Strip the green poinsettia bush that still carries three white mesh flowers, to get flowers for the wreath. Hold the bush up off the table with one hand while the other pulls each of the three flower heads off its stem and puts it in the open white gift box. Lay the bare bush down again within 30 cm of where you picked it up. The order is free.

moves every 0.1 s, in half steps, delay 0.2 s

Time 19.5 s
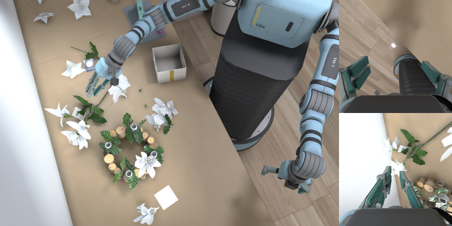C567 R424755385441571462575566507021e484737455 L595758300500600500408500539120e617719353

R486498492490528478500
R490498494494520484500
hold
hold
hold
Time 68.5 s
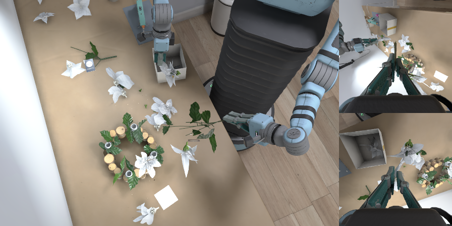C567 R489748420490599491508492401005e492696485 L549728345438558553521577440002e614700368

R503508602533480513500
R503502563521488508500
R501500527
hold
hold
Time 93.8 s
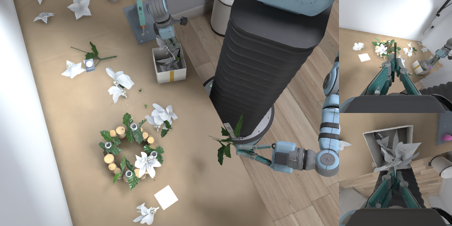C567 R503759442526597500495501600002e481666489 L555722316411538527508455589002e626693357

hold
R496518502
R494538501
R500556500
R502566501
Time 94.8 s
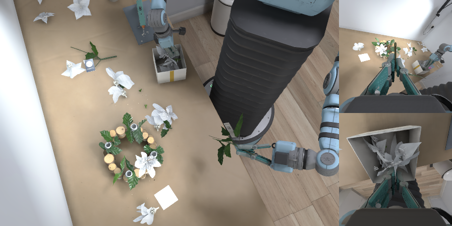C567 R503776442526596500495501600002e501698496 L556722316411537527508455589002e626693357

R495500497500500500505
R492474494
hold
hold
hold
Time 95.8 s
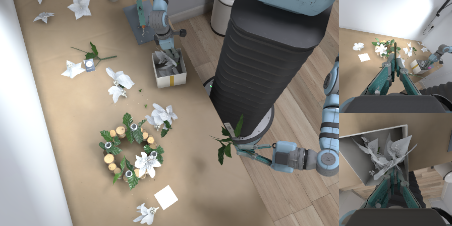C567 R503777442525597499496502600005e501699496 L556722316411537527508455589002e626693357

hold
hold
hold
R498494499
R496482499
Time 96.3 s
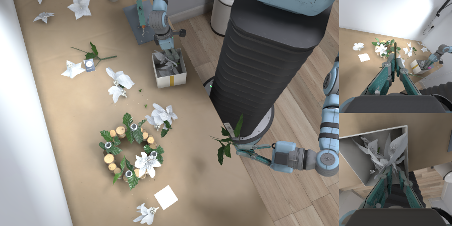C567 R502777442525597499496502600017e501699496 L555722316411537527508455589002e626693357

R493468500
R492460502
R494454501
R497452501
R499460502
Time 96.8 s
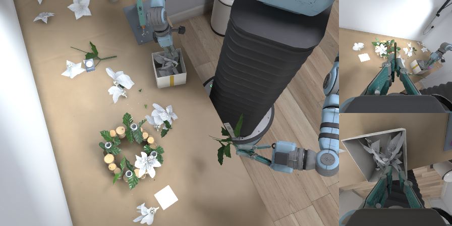C567 R501771442525597499496502600017e495691497 L555722316411537527508455589002e626693357

hold
R502494501
hold
hold
hold
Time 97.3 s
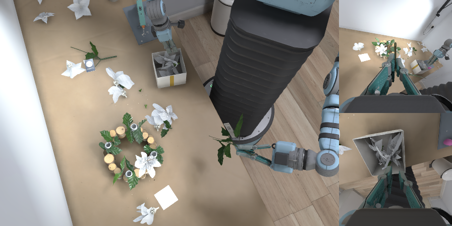C567 R500763442525597499496502600017e486677494 L555722316411537527508455589002e626693357

R497486501 L473494525502506504500
R498472499 L444490549504512508500
R508466488 L432488560504514508500
R517464475499498497507 L431486564504514508500
R516464467496492499500e493482483 L434482566506514509500
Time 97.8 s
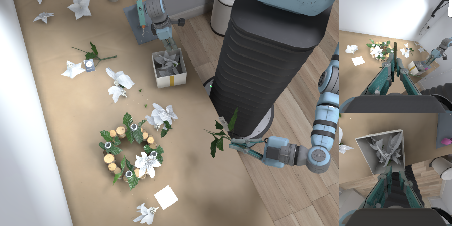C567 R501759441525597500496502600017e480664487 L546720324412533534516453587002e620694360

R508466467492484502500e496492492 L439478567506514509500
R498474467486476503500e495488489 L443476568505514511500
R488482468483470503500e500500500 L444476571505514511500
R484488470482468505500e505516511 L445476569506514509500
R486490468482466505500e509532518 L450474565504514508500
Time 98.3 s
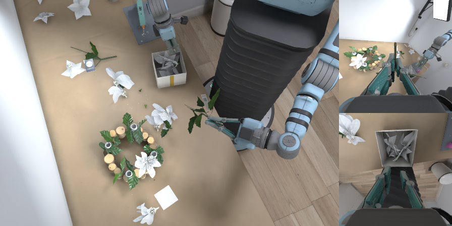C567 R502751433524597496482508598024e478661483 L531715340414525545529452583002e612695365

R487490466482466505500e515540520 L469482542503510507500
R488490468482468505500e513542516
R491488467482468505500 L502498501
R494488467484468506500
R494488467483466507500 L503500499
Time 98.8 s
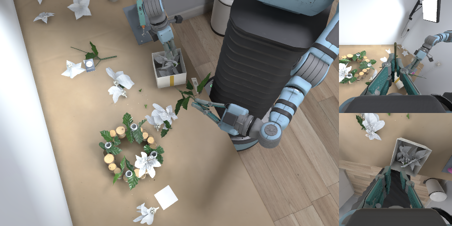C567 R498748425523597488453522586024e480668487 L522711351417520552538451579002e605694370

R493488468483468507500
R493486468481468506500
R496486468482466505500
R497484466484466506500
R498484467484468509500
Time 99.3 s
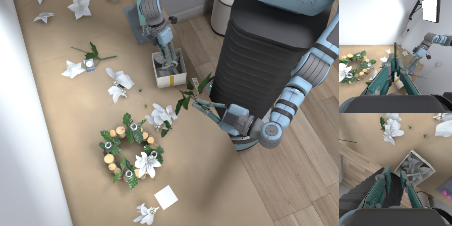C567 R497745417523595480428530563024e483676487 L522711351417520552538451579002e605694370

R500484468484468509500
R501484467483468507500
R501482467483468507500
R502482470483468507500
R503480468483468507500
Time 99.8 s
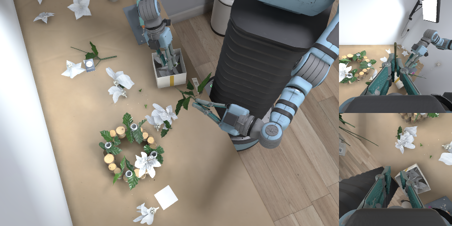C567 R496740408524593474411532533024e485686484 L523711351417520552538451579002e605694370

R503480468483468507500
R506480467483468507500
R506480467482468509500
R506478467483468510500
R506478470483468510500
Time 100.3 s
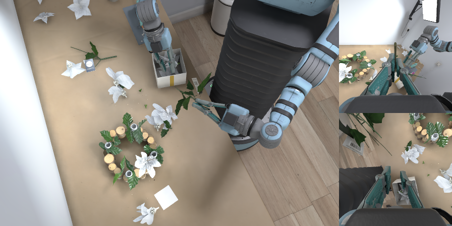C567 R497734399527590466404528497024e487693477 L522711351417520552538451579002e605695370

R508476471482468509500
R508476471482468509500
R509476470483468510500
R509476470484470509500
R511474471483468510500
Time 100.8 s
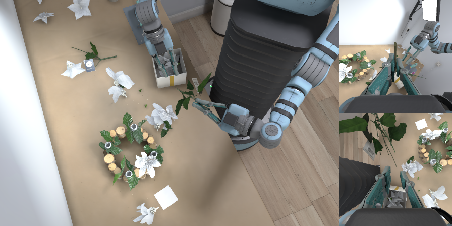C567 R499728391530587461408516465024e488698470 L522711351417520552538451579002e605694370

R511474474483468510500
R511474474482468512500
R511474474483470510500
R512472472482470509500
R512474476483472510500
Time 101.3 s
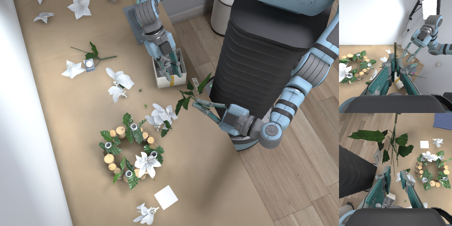C567 R501722385533584458420502440024e489701462 L522711351417520552538451579002e605694370

R507484486490482508500
hold
hold
R500500500498500499500
R500498500
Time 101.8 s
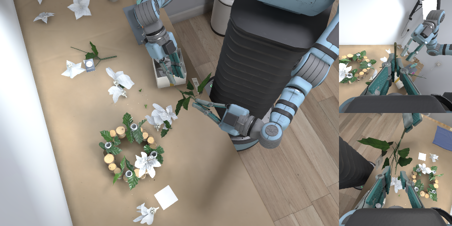C567 R503718380536583456431492428024e491702456 L523711351417520552538451579002e605694370

hold
R501504498
R508522488500498500500
R518540478500496500500
R520544475501496498500
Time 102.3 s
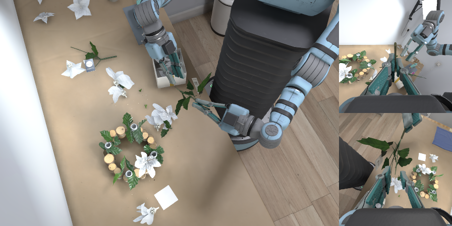C567 R503718380536582456431492428024e491702456 L522711351417520552538451579002e605694370

R518538478
R517534483
R515530486
R508516491
hold
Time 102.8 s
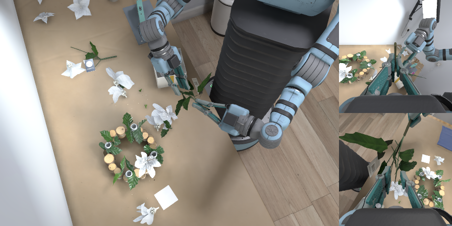C567 R508729374538582457433493426024e499710450 L523711351417520552538451579002e605695370

R502500501
hold
hold
R500500500500498500476
hold
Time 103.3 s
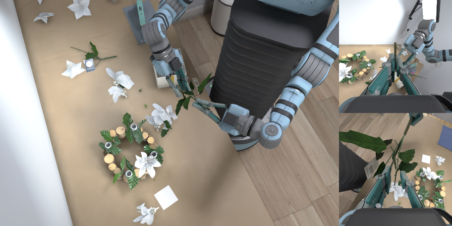C567 R509730374538582457433493426024e502712449 L523711351417520552538451579002e605694370

hold
hold
hold
hold
R503500499499498502500
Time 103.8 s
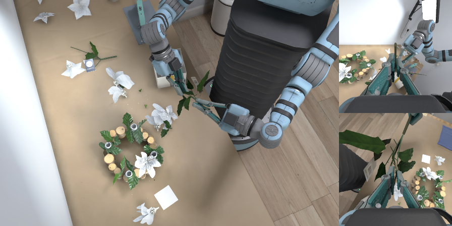C567 R508731373538582457432493427005e501712449 L523711351417519552538451578003e605694370

hold
R503500502
R503498502
hold
L500500500500500500524
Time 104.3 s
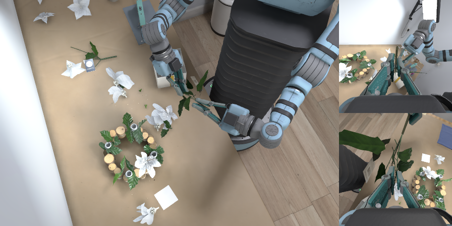C567 R508731373537582457431493428004e502712449 L523711351417520552538451579006e605695370

hold
L500500500
hold
L505498496
L527494482
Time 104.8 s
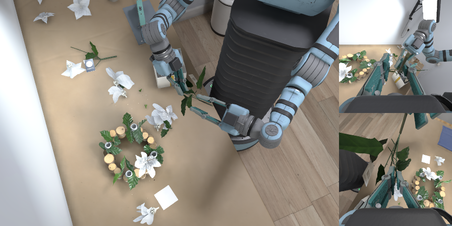C567 R509731373538582457433492426003e502712449 L523711351417520552538451579030e605695370

L553490466498498499500
L568498455498494496500
R501500498500502500500 L573508448495490494500
R489500495504512498500 L574518449492484490500
R474500489507524493500 L577524451489480488500
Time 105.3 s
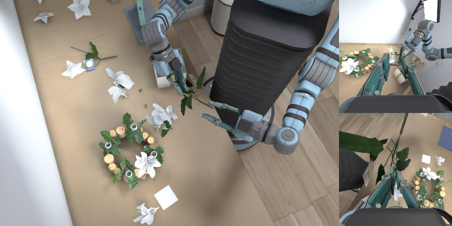C567 R509731373538582457433492426004e502712449 L533711343416523549533452581030e610697368

R466498486508532491500 L581530454487478484500
R464498485510534492500 L582530459485478483500
R464498485509536494500 L587528466484478481500
R464500485507536493500 L587522473485478483500
R464498485507536493500 L589520481485478480500
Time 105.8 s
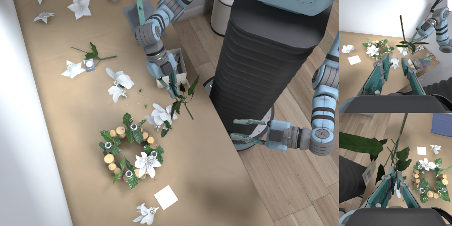C567 R501731370533583455417503444003e500710447 L555717331412539528510459591031e626707369

R463498487508536491500 L587516490483480479500
R464498489507536490500 L585512500482482480500
R464498489506536492500 L582506508482484480500
R464498489506536492500 L579502516482484480500
R464498489506536492500 L575498525481486482500
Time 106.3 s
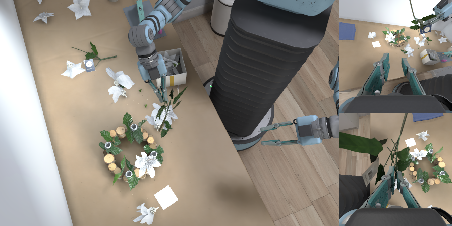C567 R491730366525584452405513473003e498708444 L578721328418558503485475596030e644715375

R462496491506536492500 L570494536479490481500
R464496492506534492500 L560492539481492482500
R461496493504536491500 L545492534486496485500
R461496493504536491500 L527494524491498492500
R460496494504536491500 L511498512
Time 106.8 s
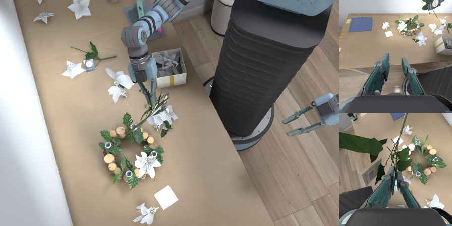C567 R482730364517585450403523505003e496706442 L596720336430569481470496595031e663718383

R462496495504536491500 L502502504501502498500
R463498494502536490500
R463498494501536491500
R463496497501536491500
R464494499501536491500
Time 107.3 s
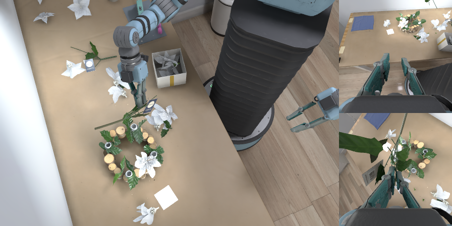C567 R472729362510586449412532537003e494703440 L598719338432571480470499596030e668717385

R464494499501536491500
R464494499501534491500
R466496500501534491500
R466496500501536491500
R464494502500536490500
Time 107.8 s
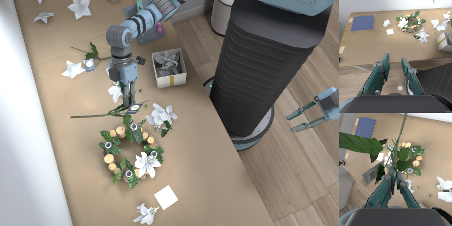C567 R461728362500586449435539565003e492700438 L598719338432571480471499596030e668717385

R464494502500536490500
R466494503500534490500
R466496503498534492500
R466494503498536492500
R467494506498536492500
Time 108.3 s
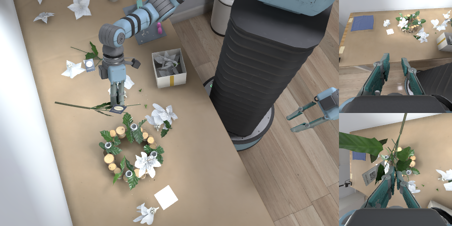C567 R453727362494586450460543581003e491697436 L598719338432571480471499596030e668717385

R468494507497534491500
R467494506497534491500
R468494507497536491500
R468494507497536491500
R469494510497534491500
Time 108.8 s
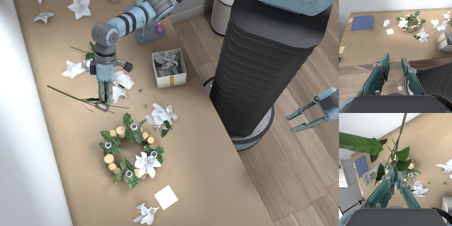C567 R444725364486587452492547588003e489694435 L598719338432571480471499596030e668717385

R469496510497534491500
R469494510496536492500
R470494511496536492500
R472494509496534492500
R470494511494534491500
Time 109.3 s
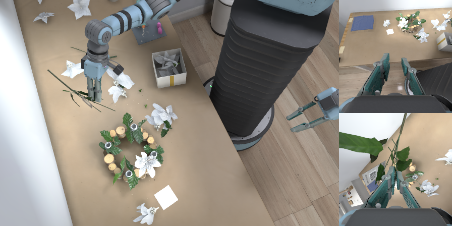C567 R434724366478587455528550582003e488690433 L598719338432571480471499596030e668717385

R472494512494536491500
R474494513496534492500
R474494513496534492500
R474496513494534491500
R473494515494536491500
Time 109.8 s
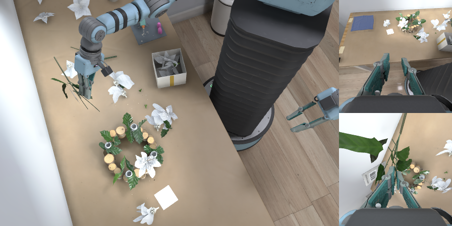C567 R428723369473587458554549568003e487687432 L598719338432571480471499596030e668717385

R474494516493536493500
R475494515493534493500
R477496516493532493500
R486498510497518498500
R496498502500506500500
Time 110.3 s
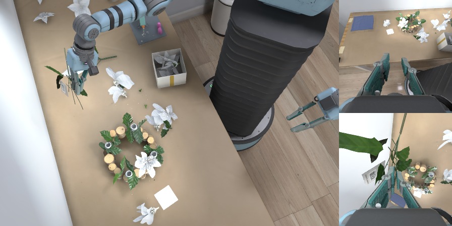C567 R420722373468587463577547544003e485684431 L598719338432571480471499596030e668717385

hold
R503500499500500500500
R502500501
hold
hold
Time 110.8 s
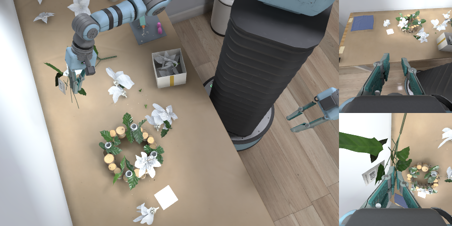C567 R419722374466587464579547539003e485683431 L598719338432571480471499596030e668717385

hold
R500502500 L502502501
R500508500e500508500 L502508501e502510501
R501518498e500520500 L500518500e500522500
R500530500e500534500 L500530500e499534497
R500538500e500540500 L500538500e501542498
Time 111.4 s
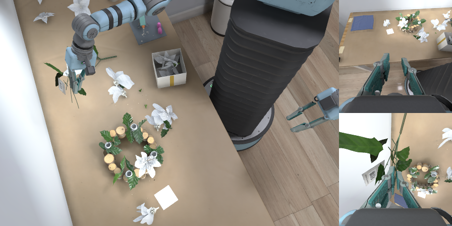C567 R419723374467587464579547539003e485685431 L598721338432571480471499596031e668719385

R500548500e500546500 L500548500e501546503
R500552500e502548501 L500554500e500548507
R500550500e500546500 L500550500e501546506
R500544500e500544500 L500544500e501544503
R502538501e500542500 L500538500e499542497
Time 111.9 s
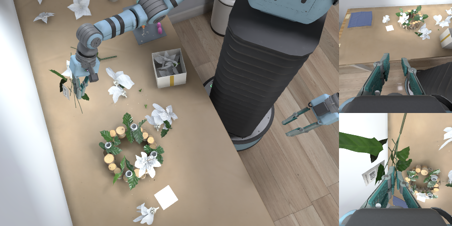C567 R419735374467587464579547539003e485697431 L598733338432571480471499596031e668731386

R502538501e500542500 L500538500e499542497
R500544500e500542500 L502542501e500544500
R500542500e500542500 L502542501e500542500
R500540500e500542500 L500540500e500542500
R500538500e500542500 L500540500e498542499
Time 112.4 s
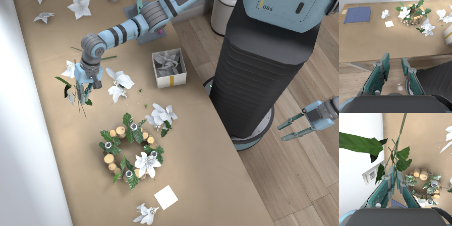C567 R419747374467587464579547539003e485708431 L598744338432571480471499596031e668742386

R500540500e500542500 L500540500e500542500
R500540500e500542500 L500542500e500542500
R502542501e500544500 L500542500e500544500
R502542501e500544500 L500542500e500544500
R500542500e500542500 L500542500e502542501
